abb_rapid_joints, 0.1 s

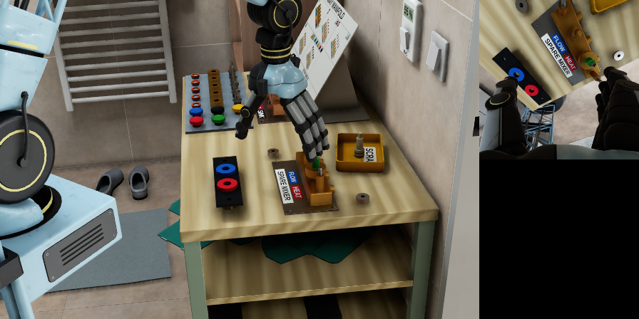R joints 0 27 -17 117 13 38 60, 615 -140 135, 0 0 -100, 7 -100 0, 152, tips 0 -92 176, 30 91 178, 0 90 178, -30 91 178. Torso joints 486. Camera -374 -780 724, 70 53 -47, 58 -82 -6
MoveAbsJ [0.1,27.3,-17.1,116.7,13.0,37.6,60.4], vmax, fine, tool0;
g_MoveTo 152.3;
Set_thumb [0.0,-91.9,176.1];
Set_index [30.3,90.9,178.3];
Set_middle [0.0,89.8,178.0];
Set_ring [-30.3,91.0,177.7];
Set_torso [485.8];

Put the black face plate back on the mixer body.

MoveAbsJ [-0.2,26.1,-15.5,118.8,11.7,36.4,56.7], vmax, fine, tool0;
g_MoveTo 145.2;
Set_thumb [0.0,-84.1,176.2];
Set_index [30.3,82.1,178.3];
Set_middle [0.0,81.0,178.1];
Set_ring [-30.3,81.6,178.3];
